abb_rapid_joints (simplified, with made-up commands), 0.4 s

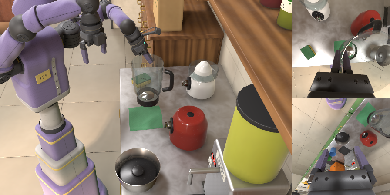R joints 148 -13 -127 44 -20 104 -134, 322 59 1360, 0 0 -100, 0 100 0, 68. L joints 78 104 -70 129 69 -76 -114, 291 383 1159, 46 28 -85, 60 -80 6, 7. Torso joints 499. Camera 1006 -475 1921, -49 57 -66, 76 65 0
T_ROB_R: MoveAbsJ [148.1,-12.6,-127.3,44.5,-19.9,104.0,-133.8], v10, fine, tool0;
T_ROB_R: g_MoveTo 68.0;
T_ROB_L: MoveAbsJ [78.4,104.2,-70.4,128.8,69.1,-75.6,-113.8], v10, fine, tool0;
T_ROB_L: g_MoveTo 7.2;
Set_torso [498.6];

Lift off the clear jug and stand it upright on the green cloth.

T_ROB_R: MoveAbsJ [148.3,-12.5,-127.3,45.0,-19.9,103.6,-133.7], v10, fine, tool0;
T_ROB_L: MoveAbsJ [72.9,104.7,-87.9,127.6,55.5,-55.4,-111.5], v300, fine, tool0;
T_ROB_L: g_MoveTo 0.3;
